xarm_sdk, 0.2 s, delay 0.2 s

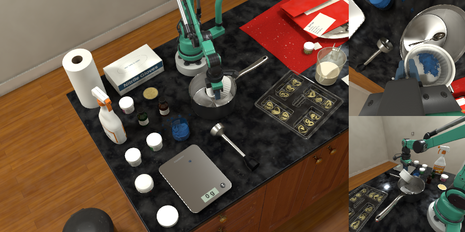R 287 -75 144, 2 4 -100, -93 37 -1, 9. Camera 1038 -574 1314, -53 23 -82, 52 85 -10
arm.set_servo_cartesian([287.4, -75.4, 144.0, -179.6, 2.4, -111.8])
arm.set_gripper_position(99)

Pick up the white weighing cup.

arm.set_servo_cartesian([284.5, -69.7, 139.0, -180.1, 5.1, -114.7])
arm.set_gripper_position(3)
